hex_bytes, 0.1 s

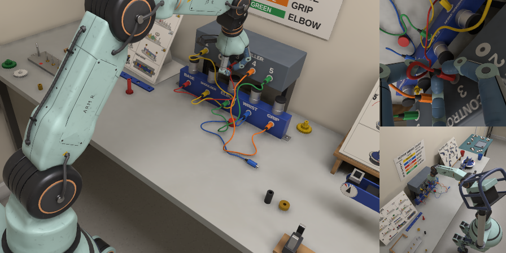R 179 543 966, 18 93 31, 47 -36 81, 21, tips 0 -30 140, 14 -1 139, -11 -3 137. Base. Camera 729, 5 64 77, 100 -8 0

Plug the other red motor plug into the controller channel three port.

7FF81980C800800800F3E800800800800800800800800800800800800
